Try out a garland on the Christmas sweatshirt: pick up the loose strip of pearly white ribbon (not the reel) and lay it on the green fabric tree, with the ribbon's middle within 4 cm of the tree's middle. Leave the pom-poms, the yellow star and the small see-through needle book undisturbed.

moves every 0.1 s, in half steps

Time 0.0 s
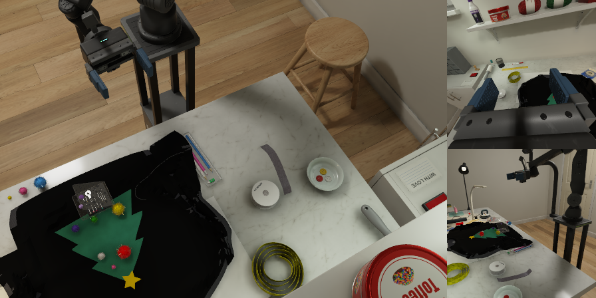C561 R462686390557514419418499442094

R500500500500500500460
R512508500502498500460
R530520501506496498460
R548534501508496494500
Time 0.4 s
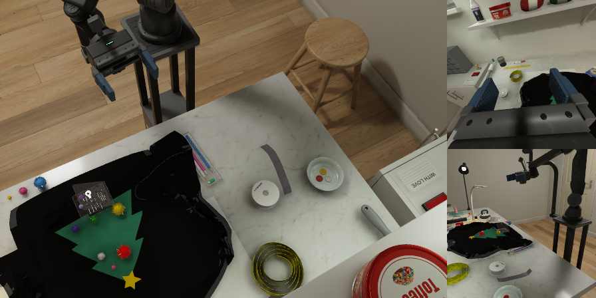C561 R466689390558516420419502441090

R562544500512498494500
R572554500516502496460
R578560500518508496463
R582564500520510497500
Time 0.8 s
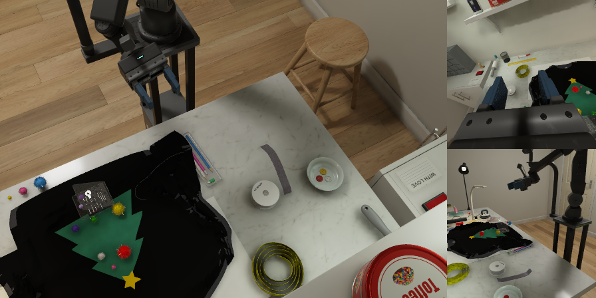C561 R479699390557521421418510443058

R584566500520508501500
R582566500522506505500
R582566500524506505500
R582568502526504507500
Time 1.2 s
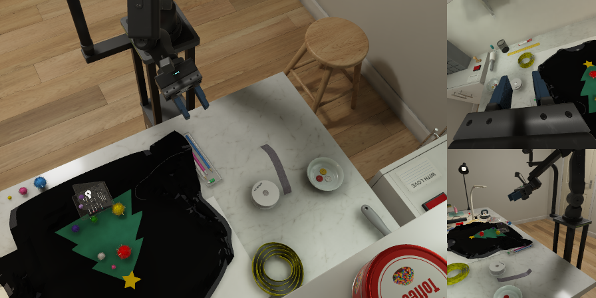C561 R499715390551538423414517451039

R582570502526504511500
R580570502524504513500
R578572502524504515500
R576574502526504517500
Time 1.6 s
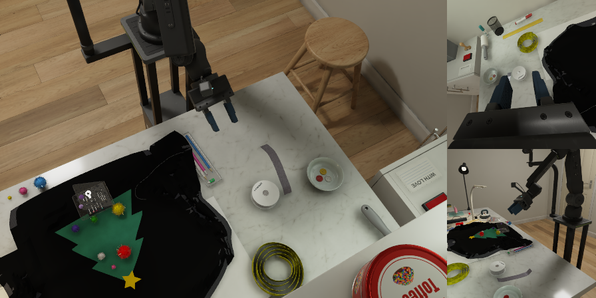C561 R516730391544557430411516457039

R576574502527504519500
R576574504527504519500
R574576504527504519500
R572578502527506519500
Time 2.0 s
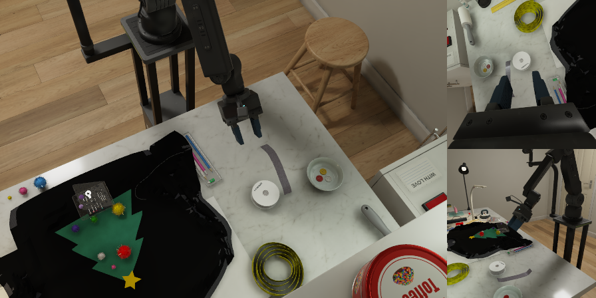C561 R533746392531575442408510463039

R570578504527506519500
R568580504527506519500
R564582504525508519500
R560584504520506515500
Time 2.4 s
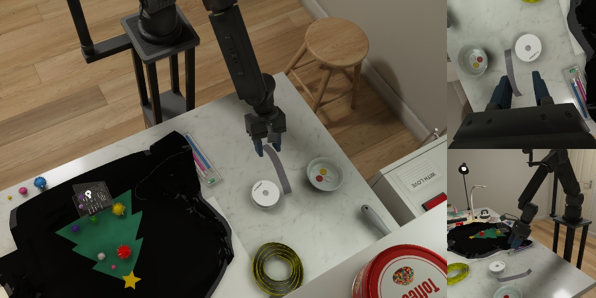C561 R547764393516588456405502469039

R558584503516502512500
R550580501510498506500
R538572501504498502500
R528560499
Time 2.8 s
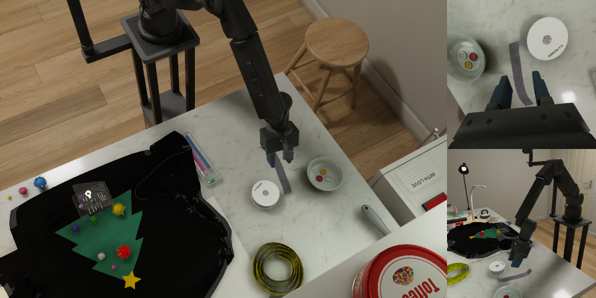C561 R557780393512592462405500469039

R518546500
R508528500
R504510500
hold
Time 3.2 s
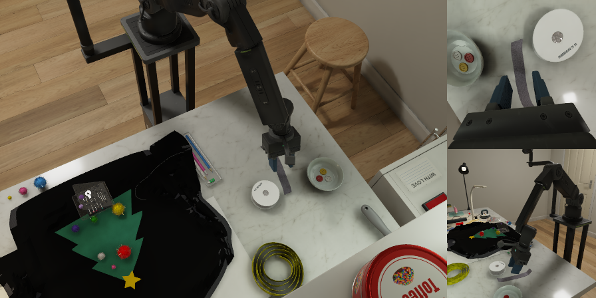C561 R558785393513592462405500469039

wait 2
R500502500
R502506498500502500500
R506510496
R506510496500502500500
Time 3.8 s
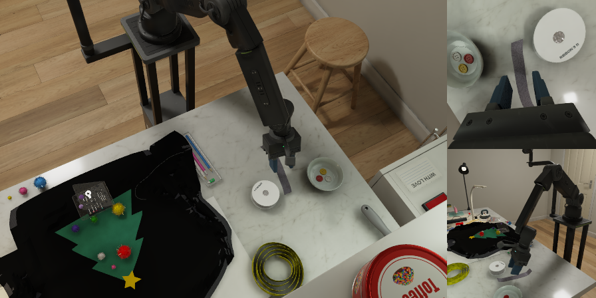C561 R559786393512592462405500470039

R506510498
R504510498
R504510498500502500500
R504510498
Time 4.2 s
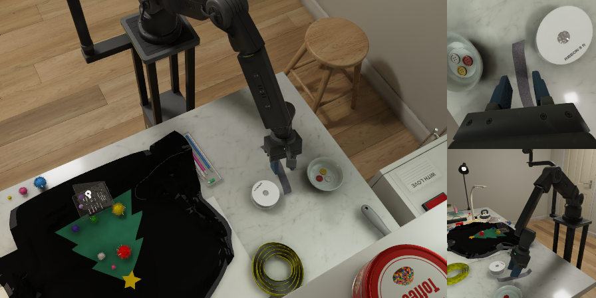C561 R560788392512592462404500471039

R504510498
R502512498
R500512500
R500512500
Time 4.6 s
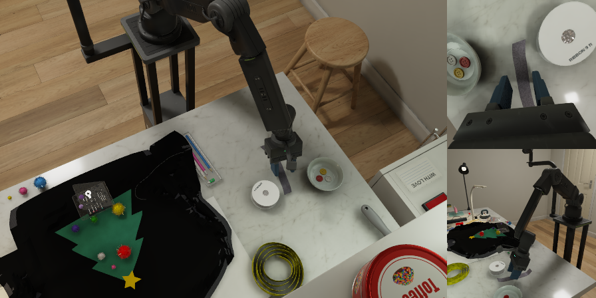C561 R560791392512592462404500471039

R500510500
R500512500
R500512500
R500512500
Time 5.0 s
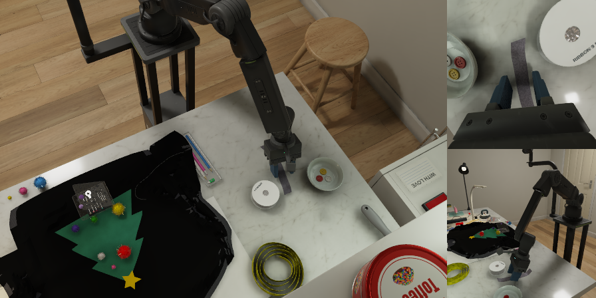C561 R560793392512592462404500471039

R500510500
R500500500
hold
hold
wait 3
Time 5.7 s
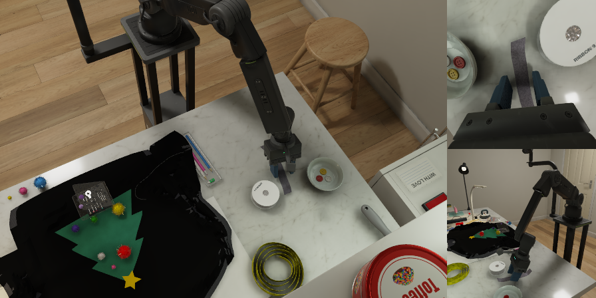C561 R560794392512592462404500471039

R500500498500500500476
hold
hold
hold
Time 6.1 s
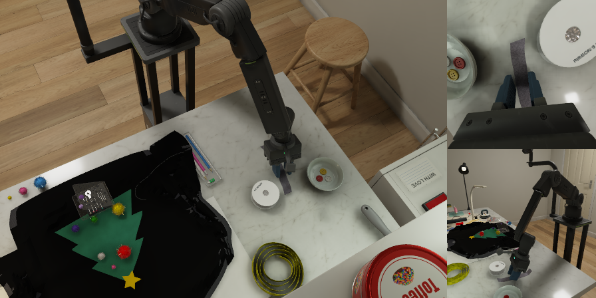C561 R560794392512592462404500471021

hold
hold
hold
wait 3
R496482498
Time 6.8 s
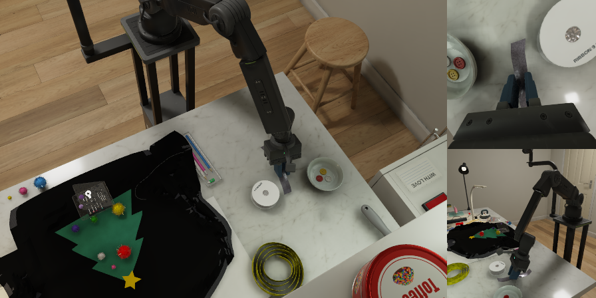C561 R560793392512592462404500471015

R492464496
R486444494
R480430493500502500500
R468418487500506500500
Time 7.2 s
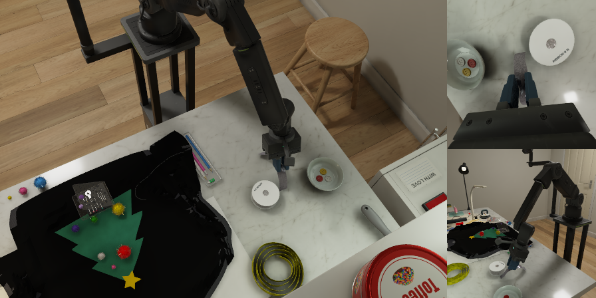C561 R557780390511591461404500472015

R454416481500510498500
R433428472500520498500
R419446466498530496500
R409468462498534496500
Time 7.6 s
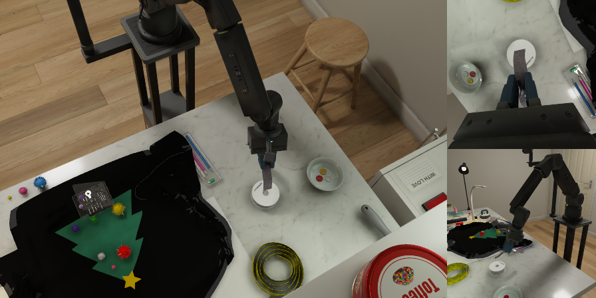C561 R542766384507591459401503489015

R403484460498536496500
R401496459498536496500
R401500459498536496500
R401500459498536496500
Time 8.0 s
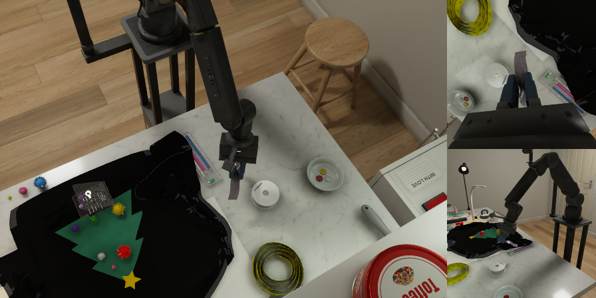C561 R521765375499590457401506515015

R401500461498536496500
R401500461498536496500
R401500461498536496500
R401500461498536496500
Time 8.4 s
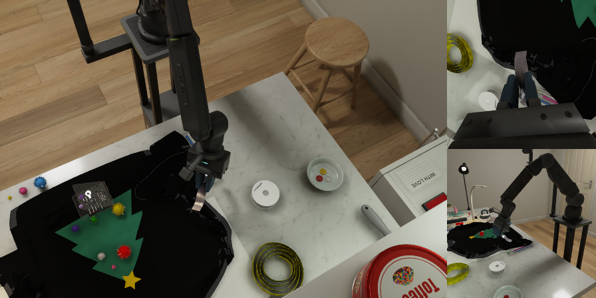C561 R500765366491590457409510541015

R401500461498536496500
R401500461498536496500
R401498461498536496500
R401500461498536496500
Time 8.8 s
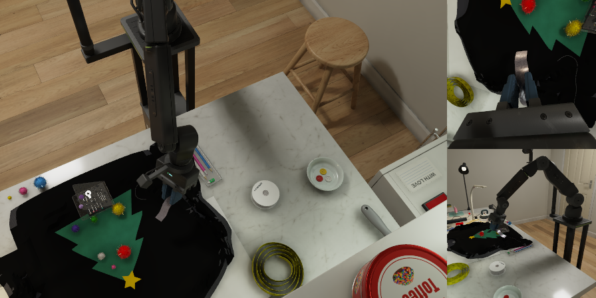C561 R479765357482590460424513563015

R401500461498536496500
R401500461498536496500
R401502461498534496500
R401504461498532496500
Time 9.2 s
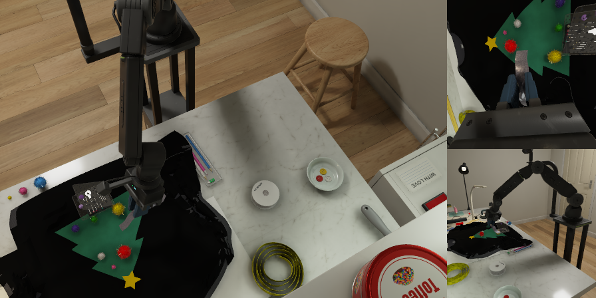C561 R458766348476590464443516580015

R403506462500530496500
R413508466500520498500
R425510470498510500500
R441508475
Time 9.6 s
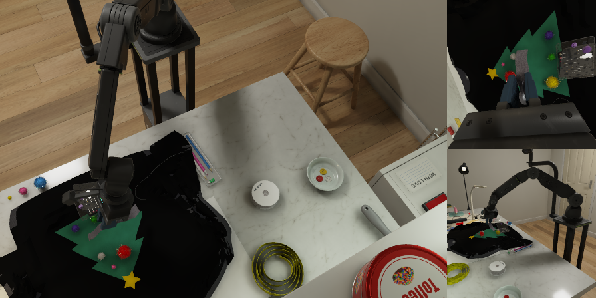C561 R440767341473590467454518587015

R456506481
R476502491
hold
R500500500
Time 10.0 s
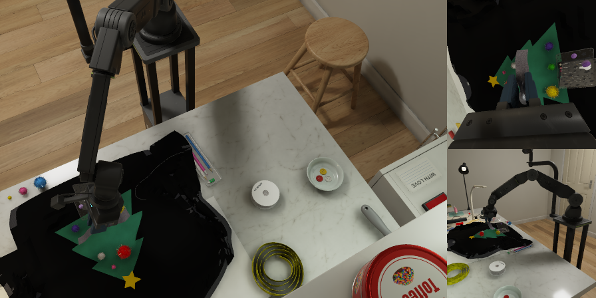C561 R436768339473590467454518587015

hold
hold
R504514502
R506530502
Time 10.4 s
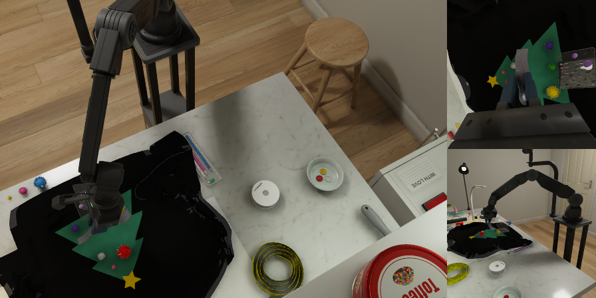C561 R436770339472590467454518587015

R506544504502498500500
R506548502
R504552502500498500500
R502552500
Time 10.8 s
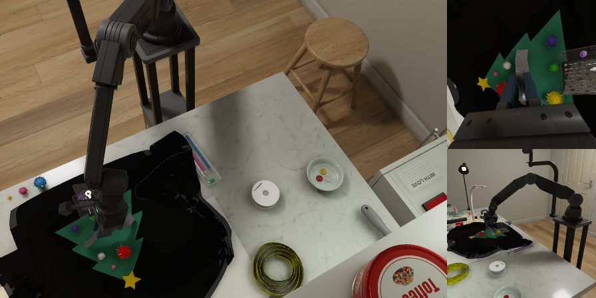C561 R437780340473590467453517586015

R500550500500498500500
R500544500
R500534500
R500524500
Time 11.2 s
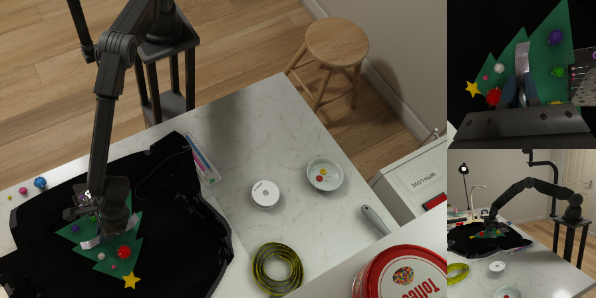C561 R437789340473591467452517586015

R500514500
hold
hold
R500498500500500500516
hold
